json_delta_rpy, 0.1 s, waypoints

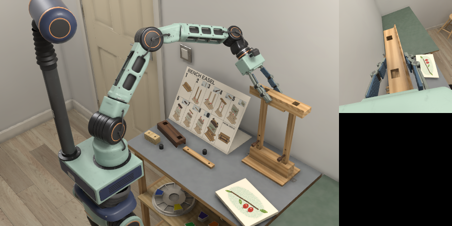R 609 -314 431, 2 -77 -64, -100 0 -3, 56. Base. Camera -599 -1084 1350, 53 61 -58, 74 -68 -4

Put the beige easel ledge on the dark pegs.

{"arm": {"position": {"x": 24.2, "y": 18.5, "z": -2.0}, "rotation": {"roll": 0.1, "pitch": 0.3, "yaw": 0.2}, "grip": 0.34}, "base": {"forward": -0.6, "left": -0.3, "turn_left": 0.0}}
